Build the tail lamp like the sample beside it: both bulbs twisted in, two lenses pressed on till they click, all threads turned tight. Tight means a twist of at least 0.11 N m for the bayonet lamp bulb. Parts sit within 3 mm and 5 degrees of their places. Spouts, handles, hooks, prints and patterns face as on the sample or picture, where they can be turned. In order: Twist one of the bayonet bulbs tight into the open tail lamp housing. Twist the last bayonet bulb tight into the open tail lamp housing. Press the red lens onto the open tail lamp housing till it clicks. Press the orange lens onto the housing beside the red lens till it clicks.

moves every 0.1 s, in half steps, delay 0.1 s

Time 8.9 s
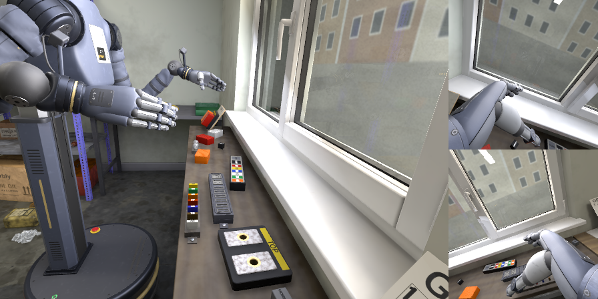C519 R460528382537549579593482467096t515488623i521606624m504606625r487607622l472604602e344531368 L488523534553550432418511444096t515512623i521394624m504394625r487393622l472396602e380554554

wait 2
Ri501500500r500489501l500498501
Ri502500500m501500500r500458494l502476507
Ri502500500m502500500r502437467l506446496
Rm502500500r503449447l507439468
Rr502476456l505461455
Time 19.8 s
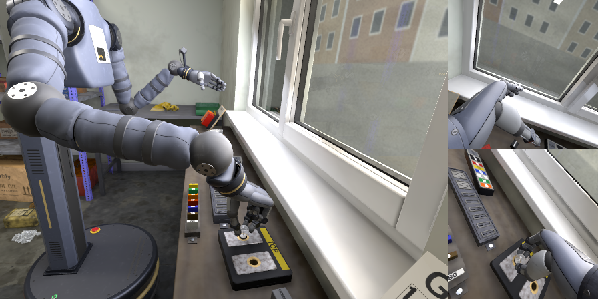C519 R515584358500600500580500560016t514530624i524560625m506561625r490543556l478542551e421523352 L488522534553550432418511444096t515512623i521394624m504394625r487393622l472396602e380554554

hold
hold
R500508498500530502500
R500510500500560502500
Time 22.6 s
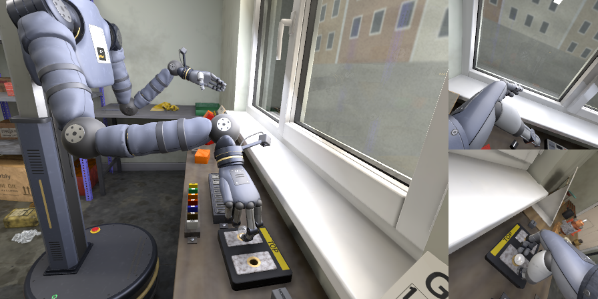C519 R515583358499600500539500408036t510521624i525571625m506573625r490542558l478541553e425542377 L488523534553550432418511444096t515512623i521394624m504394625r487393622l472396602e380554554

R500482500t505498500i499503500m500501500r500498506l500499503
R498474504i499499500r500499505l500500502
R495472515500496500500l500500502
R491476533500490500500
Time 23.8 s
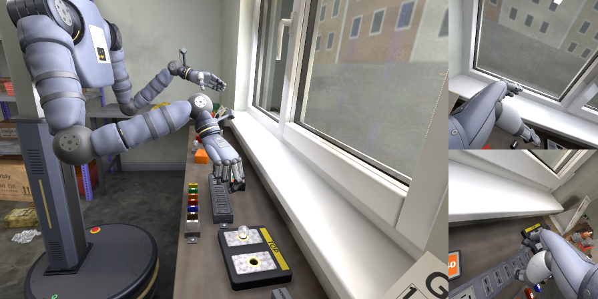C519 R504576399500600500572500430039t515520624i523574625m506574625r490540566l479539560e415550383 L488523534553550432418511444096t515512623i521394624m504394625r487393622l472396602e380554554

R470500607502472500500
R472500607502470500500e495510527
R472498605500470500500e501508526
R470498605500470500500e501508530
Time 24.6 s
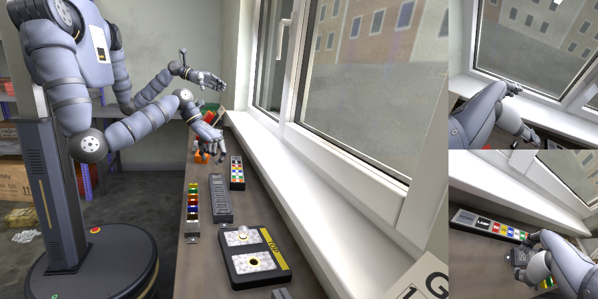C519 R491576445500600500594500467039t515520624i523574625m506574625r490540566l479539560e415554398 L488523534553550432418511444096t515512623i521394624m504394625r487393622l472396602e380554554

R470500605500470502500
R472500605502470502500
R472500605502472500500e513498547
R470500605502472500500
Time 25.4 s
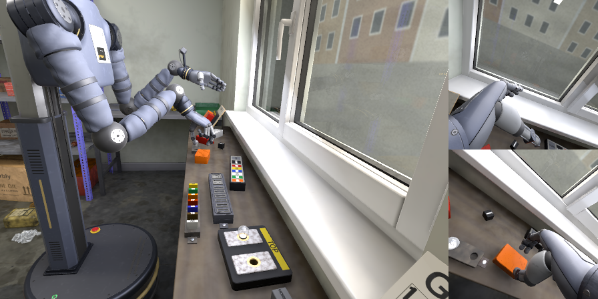C519 R478576491500600500600500510039t515520624i523574625m506574625r490540566l479539560e419553420 L488523534553550432418511444096t515512623i521394624m504394625r487393622l472396602e380554554

R470500605502470500500e556470535
R472500601500470500500e567460532
R475502593500474500500e562458536
R478506581502478502500e550462533
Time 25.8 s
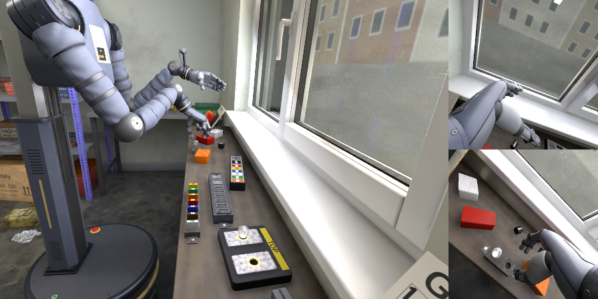C519 R472576513500600499595500530039t515520624i523574625m506574625r490540566l479539560e431546428 L488523534553550432418511444096t515512623i521394624m504394625r487393622l472396602e380554554

R485512552502486502500e530474521
R492516525502492500500e515486509
R497512506e506494501
R500504500
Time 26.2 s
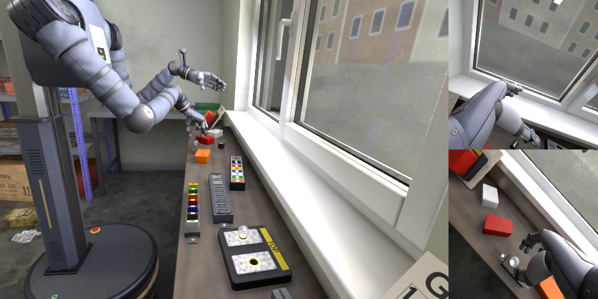C519 R470578520500600500593500537039t515520624i523574625m506574625r490540566l479539560e435542431 L488523534553550432418511444096t515512623i521394624m504394625r487393622l472396602e380554554

hold
hold
R500508498
R500516498498500502500t500503500i500497500m500496500e508496497
R500524498t500504500m500495500e518490494
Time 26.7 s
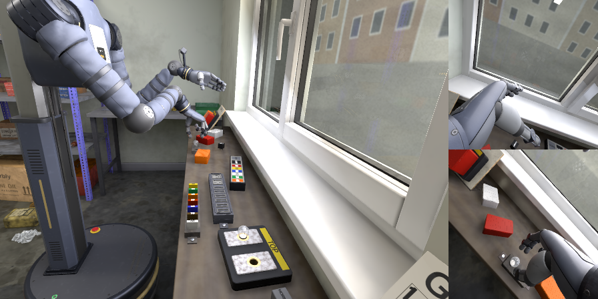C519 R470580520500600500593500537039t515520624i523574625m506573625r490540566l479539560e436542431 L488523534553550432418511444096t515512623i521394624m504394625r487393622l472396602e380554554

R500526498i500496500m500495500e521486492
R500522498t500503501i500497501m500495500e518488494
R500516500t500503500i500497500m500495500e512490497
Rt500503500i500496500m500495500e512490497
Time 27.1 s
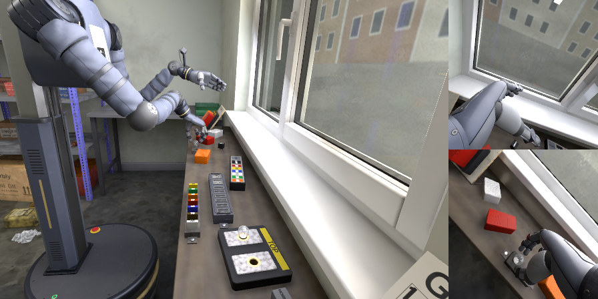C519 R470585520499600499593501537030t515524624i523570625m506567625r490540566l479539560e440539430 L488523534553550432418511444096t515512623i521394624m504394625r487393622l472396602e380554554

Rt500504500i500495500m500495500
R500500498m500495500e514490497
Rt500503500i500495500m500495500e516488498
Rt500499500i500495500m500501500
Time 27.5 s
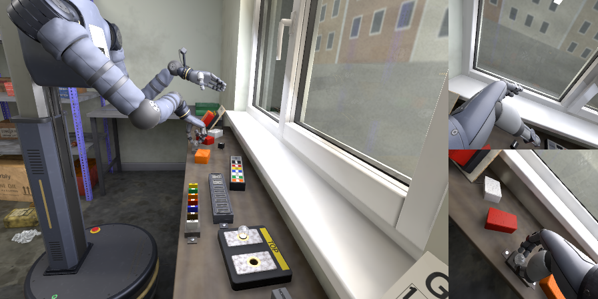C519 R470585520499600500593501537021t515527624i523565625m506561626r490540566l479539560e442537429 L488523534553550432418511444096t515512623i521394624m504394625r487393622l472396602e380554554

Ri500495500m500501500
Ri500495500
Rt500505499i500498499m500496499l500500499
Rt501511498i499496498m500494498r500500497l501500498
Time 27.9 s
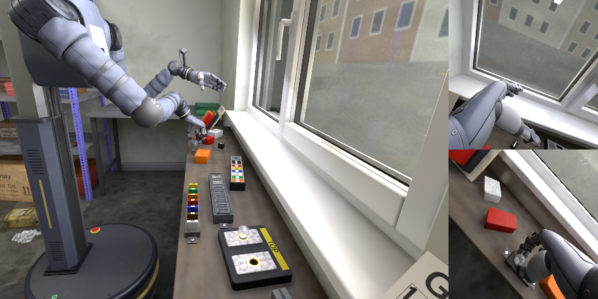C519 R470585520499600500593501537020t515526624i524560626m506562626r490540566l479539560e443537429 L488523534553550432418511444096t515512623i521394624m504394625r487393622l472396602e380554554

Rt501510498i499497498l501500497
Rt501510498i499496499r500500497
Rt501511497i499495498m499494497r500500497l501500497
Rt501512497i499494498r500500497
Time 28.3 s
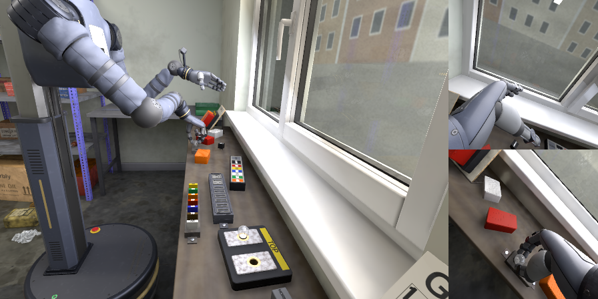C519 R470585520499600499593501537017t515528624i523561625m507560625r490540563l479539557e442537429 L488523534553550432418511444096t515512623i521394624m504394625r487393622l472396602e380554554

Rt501513497i499493498m500493498r500500497l501500497
Rr500500497
R500496500l500500498
R500482500m499493497r500501497l500501498e514486501
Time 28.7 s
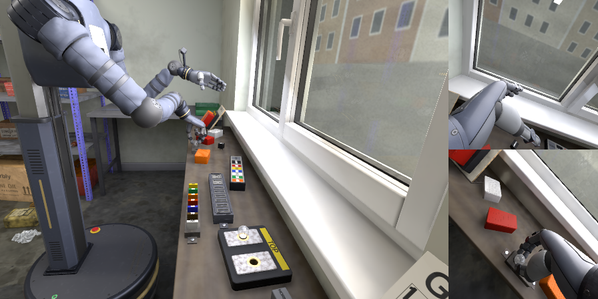C519 R470585520499600499593501537017t515529624i524560625m507560626r490540560l480539554e443537429 L488523534553550432418511444096t515512623i521394624m504394625r487393622l472396602e380554554

R500464500e520480498
R501450494e520480494
R504444481i499494498r499501499l500501499e521484486
R514450454
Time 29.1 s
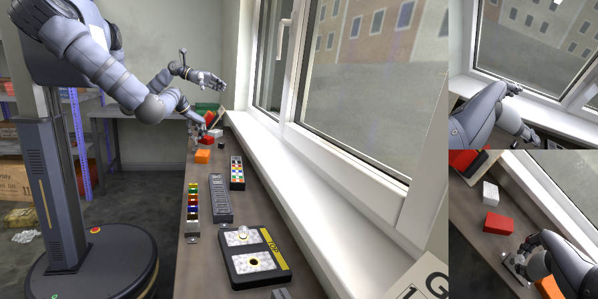C519 R470577519499600500593501537016t515529624i524560625m506560625r491540557l479540552e447533428 L488523534553550432418511444096t515512623i521394624m504394625r487393622l472396602e380554554

R521464428t501514496r499501499
R525482405r500502499l500501499
R528494395500498500500t501516495i499493497m500492496e510494397
R530500393t501517495i499492497m500491496e503488391
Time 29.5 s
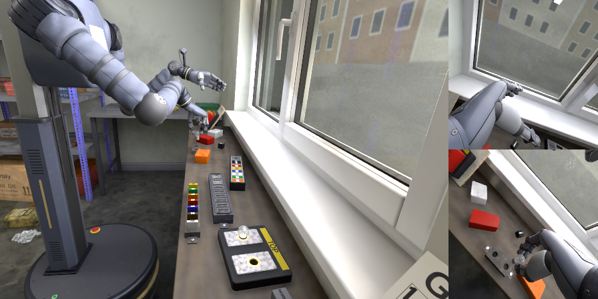C519 R475571503500600500593501537016t515529624i524560625m506560625r490542556l478541551e450532410 L488523534553550432418511444096t515512623i521394624m504394625r487393622l472396602e380554554

R530500393t500513497i499494498m500493497e498484394
R528500393
R530500393500498500500
R530500393
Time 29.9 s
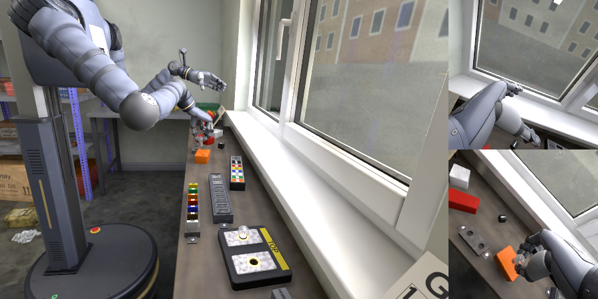C519 R481570480500600500592500538016t515528624i524560625m506560625r490543556l478541551e448528387 L488523534553550432418511444096t515512623i521394624m504394625r487393622l472396602e380554554

R530500393e476466402
R530500393500498500500e473458406
R530500393
R528500393
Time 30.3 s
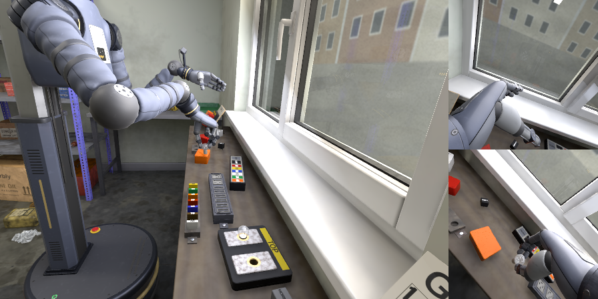C519 R487571456500600500592500540016t515528625i524560625m506560625r490543556l478541551e441520366 L488522534553550432418511444096t515512623i521394624m504394625r487393622l472396602e380554554

R528500393500498502500
R530500393
R530500393
R530500395e462448445
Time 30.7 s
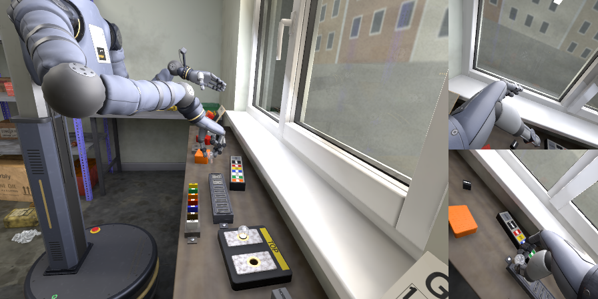C519 R494571433499600500591501541016t515528625i524560625m506560625r490543556l478541551e432511351 L488523534553550432418511444096t515512623i521394624m504394625r487393622l472396602e380554554

R530500393498498498500
R530500393
R528498393500498500500t501514496
R530498393i499495499
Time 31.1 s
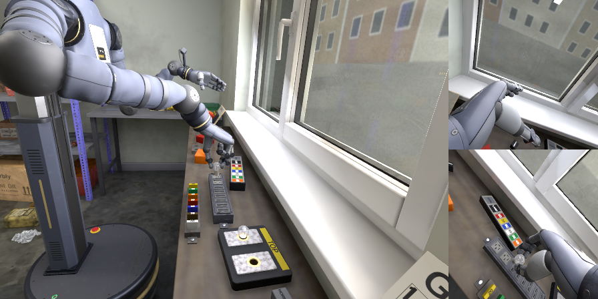C519 R500571410500600499591501542016t515528625i524560625m506560625r490543556l478541551e424501342 L488523534553550432418511444096t515512623i521394624m504394625r487393622l472396602e380554554

R530500393
R530500393500498500500t501516495i499493498m500492496
R528500393t501518494i499492497m500491495
R528500393m499490495
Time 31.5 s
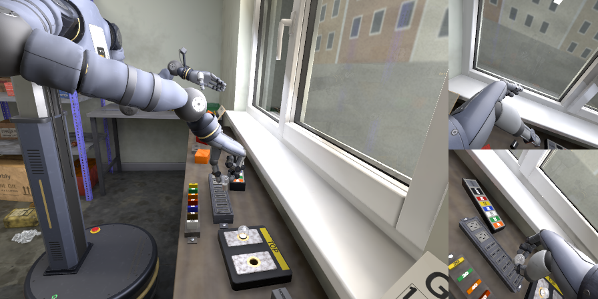C519 R506570387499600500590501543016t515529624i524560625m507560625r490543556l478541551e420495338 L488523534553550432418511444096t515512623i521394624m504394625r487393622l472396602e380554554

R530500393i498492497
R530500393500498500500m499490496
R528500395
R528500397
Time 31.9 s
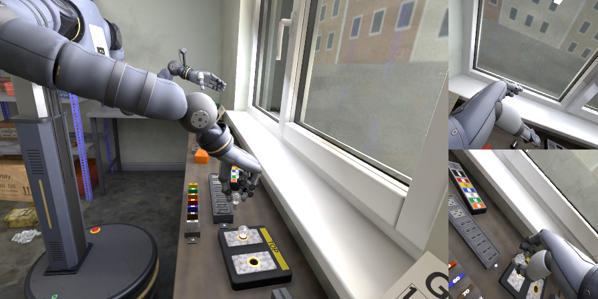C519 R512571364499600500590501543016t515529624i524560625m506560625r490543556l478541551e419495338 L488523534553550432418511444096t515512623i521394624m504394625r487393622l472396602e380554554

R526504399498498500500
R523516411e530520519
R521528428498498498500e534522523
R512532457e526528520
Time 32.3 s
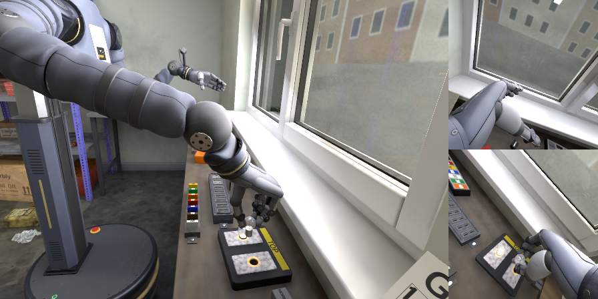C519 R518573344499600500590501544016t515529624i523560625m506560625r490543556l478541551e425499342 L488523534553550432418511444096t515512623i521394624m504394625r487393622l472396602e380554554

R502532484e515520513
R500520498t501515495i499494498m500491496e507510507
Rt501513497i499495499m500493497
hold
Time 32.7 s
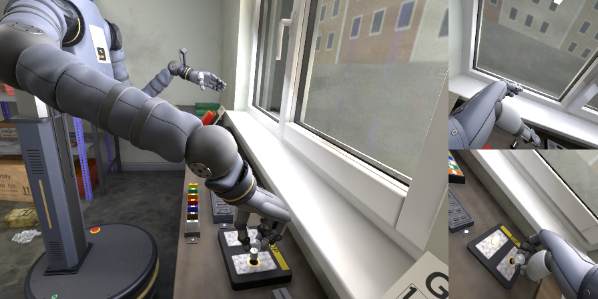C519 R519578340500600500589500545016t515529624i524560625m506560625r490543556l478541551e427502344 L488522534553550432418511444096t515512623i521394624m504394625r487393622l472396602e380554554

hold
R498504500
R498508500502498500500
R500512502
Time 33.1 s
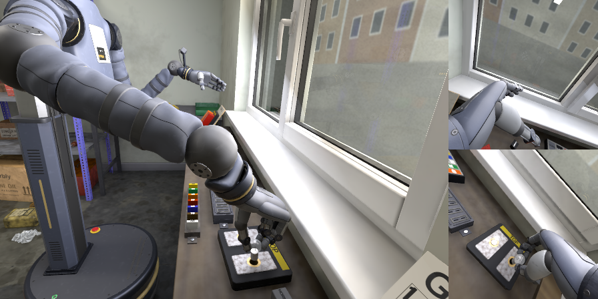C519 R519579340500600499589500545017t515529624i523560626m507560625r490543556l478541551e427503344 L488523534553550432418511444096t515512623i521394624m504394625r487393622l472396602e380554554

R500516500
R500518500
R500520502
R500520502
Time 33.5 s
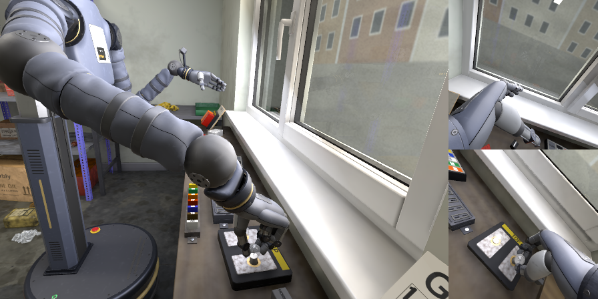C519 R519582340500600500589500545017t515529624i523560626m507560625r490543556l478541551e428505346 L488523534553550432418511444096t515512623i521394624m504394625r487393622l472396602e380554554

R500516502
R500510502
Rt501514495i499493497m499491496
Rt501516495i499492497m499490496
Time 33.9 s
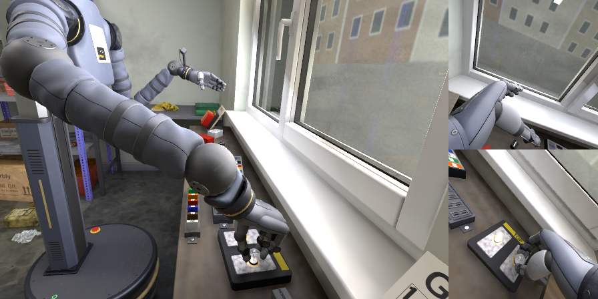C519 R519584340500600500589500545016t514529624i524561626m506560625r490543556l478541551e429506347 L488522534553550432418511444096t515512623i521394624m504394625r487393622l472396602e380554554

Rt502518494m499489495
R498506500500504502500
R500506500498528502500
R500506500498552500500e477470472
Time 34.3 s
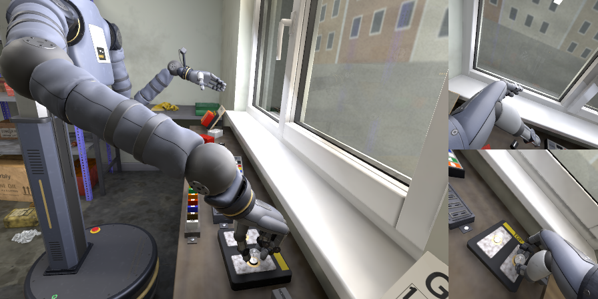C519 R519584340499600500593501538016t515529624i524560625m506560625r490543556l478541551e428505345 L488523534553550432418511444096t515512623i521394624m504394625r487393622l472396602e380554554

R498506500500556500500
R498506500502550500500
R498506500500546500500
R498506502500544500500
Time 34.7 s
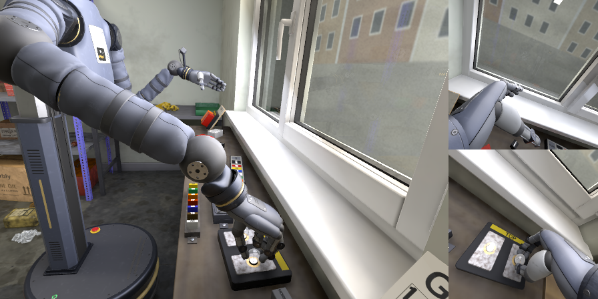C519 R519584340499600500600501501016t515529624i524560625m506560625r490543556l478541551e425499341 L488523534553550432418511444096t515512623i521394624m504394625r487393622l472396602e380554554

R498508502500546500500
R498508502500552500500e496514502
R500506502500560500500e495532509
R500506502500566500500e499540514
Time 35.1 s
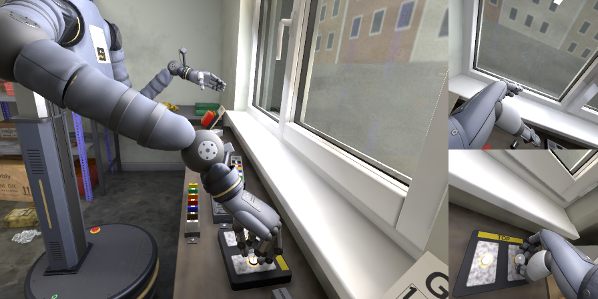C519 R519584340499600500593501464016t514529624i524560625m506560625r490543556l478541551e425501342 L488522534553550432418511444096t515512623i521394624m504394625r487393622l472396602e380554554

R500508500500576500500
R500508500500592500500
R500508500498604500500
R500508500498608500500
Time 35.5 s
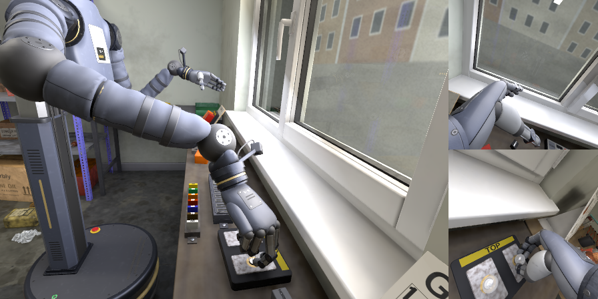C519 R519585340500600501553501415016t514529624i524560625m506560625r490543556l478541551e431508349 L488522534553550432418511444096t515512623i521394624m504394625r487393622l472396602e380554554

R500508500498602500500
R500506502498590502500
R498506502498566502500
R496506502500534502500t511517495m500488495
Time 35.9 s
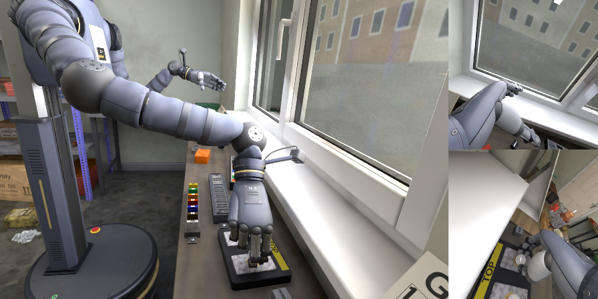C519 R519585340500600500493500400014t507531623i524558625m506561625r490543556l478541551e443514363 L488523534553550432418511444096t515512623i521394624m504394625r487393622l472396602e380554554

hold
Rt515516496m500487494
hold
R500500500500500500500t516517495
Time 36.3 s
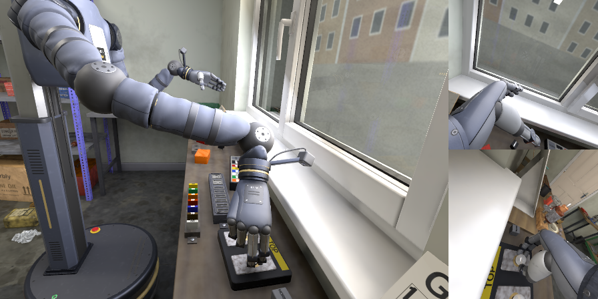C519 R519585340500600500489500401014t507531623i525558625m507561625r490543556l478541551e444514364 L488523534553550432418511444096t515512623i521394624m504394625r487393622l472396602e380554554

hold
hold
hold
R498504500500486500500t510510498i498496499m499492497
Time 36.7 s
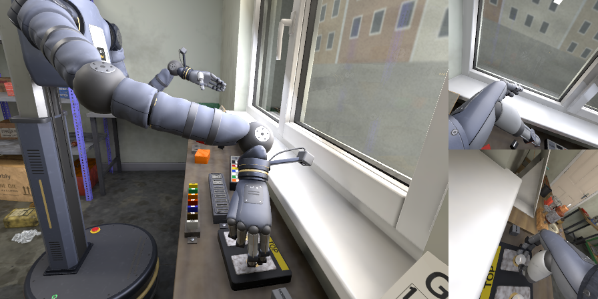C519 R519585340500600500490500401014t508531623i525558625m507561625r490543556l478541551e444514363 L488523534553550432418511444096t515512623i521394624m504394625r487393622l472396602e380554554

R498506502500468500500t502502500i500499500m500498500
R498504502500460500500t500499500i500501500m500501500
R498502502500462500500t499498500i500502500m500503500
R498500502500472500500t499497500i500503500m500504500
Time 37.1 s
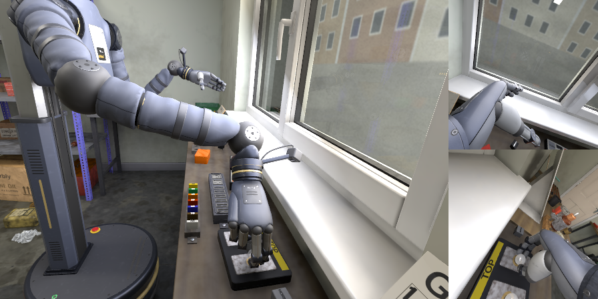C519 R519585340500600500515500401018t508529623i525561625m507563626r490543556l478541551e438513357 L488522534553550432418511444096t515512623i521394624m504394625r487393622l472396602e380554554

R500496500500484500500t500494500i500508500m500508500r500499501l500499501
R500492500500492500500t504491500i500513499m500512499r500497503l501497503
R500488500t505493501i499511500m500509499r500498506l500498505
R500482500t505496501i499506500m500504500r500499504
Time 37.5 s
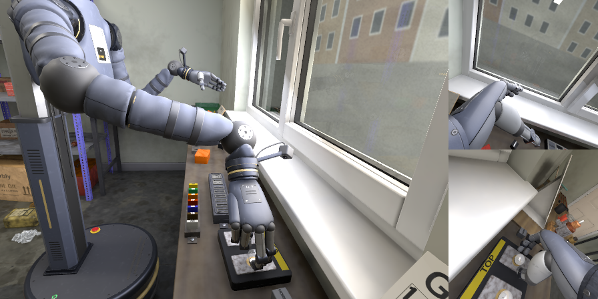C519 R519583340500600500523500403037t511521623i525573625m507574625r490540559l479539553e436512354 L488523534553550432418511444096t515512623i521394624m504394625r487393622l472396602e380554554

R500474500t503496501i499504501m500502501r500500503l500500503
R497466508502498500500t502489500i499511500m500510500r500500502l500501503
R494464521502494500500t502487500i499513500m500512500r500500502
R483472552504484500500t501490500r500500502l501500502
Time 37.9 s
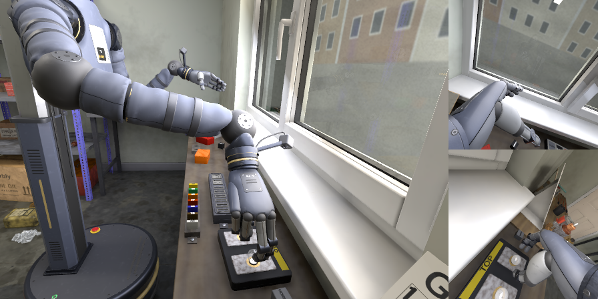C519 R518577342500600501525501403057t514511624i524583625m507583625r490540563l478540557e434509352 L488523534553550432418511444096t515512623i521394624m504394625r487393622l472396602e380554554

R472484583506476499500i500504500r500500502e471488475
R466494600508472499500r500500502l501500501e476490478
R464500604510470499500r500500502l500500501
R464502604510468499500
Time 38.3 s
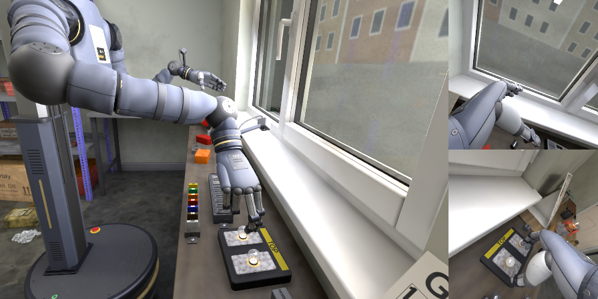C519 R512575362501600506543505410065t515507624i524587625m507587625r490540565l479539559e429508347 L488523534553550432418511444096t515512623i521394624m504394625r487393622l472396602e380554554

R466500604510468499500
R466500604510468499500
R466500604510470499500
R466500604510470499500e503508506
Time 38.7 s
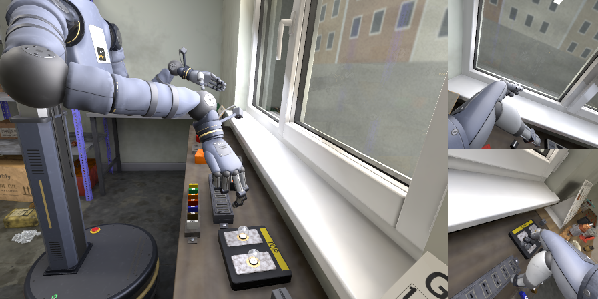C519 R504575385500599512563510423066t515507624i524587625m507587625r490540566l479539559e427510347 L488523534553550432418511444096t515512623i521394624m504394625r487393622l472396602e380554554

R466500604510468497500e507508509
R466500604510468497500
R464502604508470499500
R466500604508470499500
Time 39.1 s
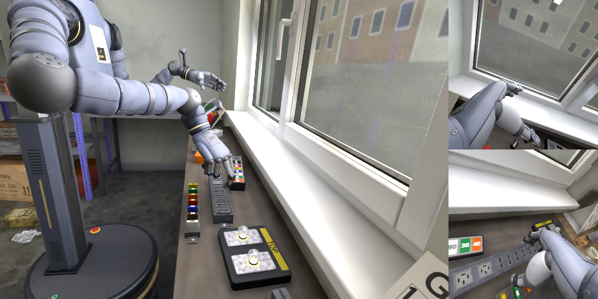C519 R497575407498598518579513440066t515507624i524587625m507587625r490540566l479539559e429513350 L488523534553550432418511444096t515512623i521394624m504394625r487393622l472396602e380554554

R466500606510468499500
R468500606510468499500e519522528
R470500603510468497500e523522534
R474500605510468497500e524526538
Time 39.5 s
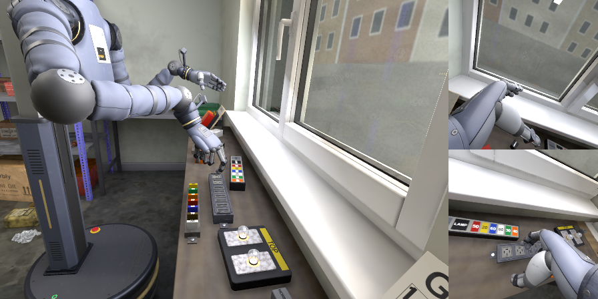C519 R490575430494597524591515462066t515507624i524587625m507587625r490540566l479539559e433518356 L488523534553550432418511444096t515512623i521394624m504394625r487393622l472396602e380554554

R476500607510468499500e524528544
R478500607510468499500e527526550
R482500606510468497500e529524553
R485500608510468497500
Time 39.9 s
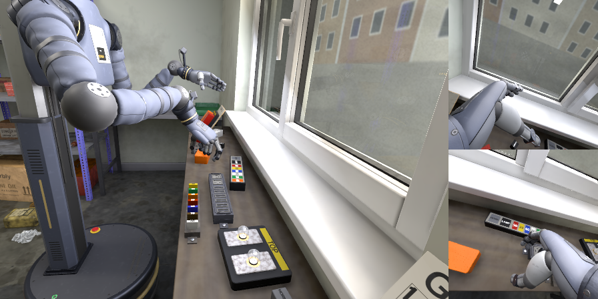C519 R485575453489595528598516485066t515507624i524587625m507587625r490540566l479539559e439524366 L488523534553550432418511444096t515512623i521394624m504394625r487393622l472396602e380554554

R487498610510466497500
R491500609510466497500
R493500609510466499500e531510567
R495500609510466499500e533504569
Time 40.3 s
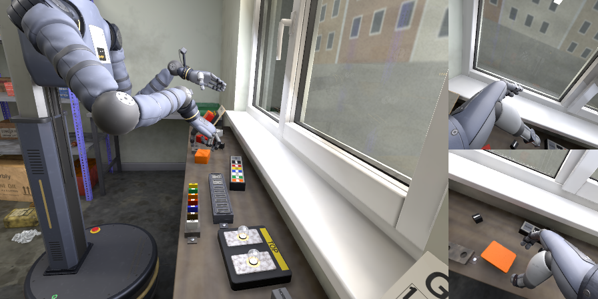C519 R482575477483593531598514512066t515507624i524587625m507587625r490540566l479539559e445528381 L488522534553550432418511444096t515512623i521394624m504394625r487393622l472396602e380554554

R497498609510468497500e529504571
R495500609510468497500e526504576
R495500609510466497500e524500578
R495500609510466497500e522496580
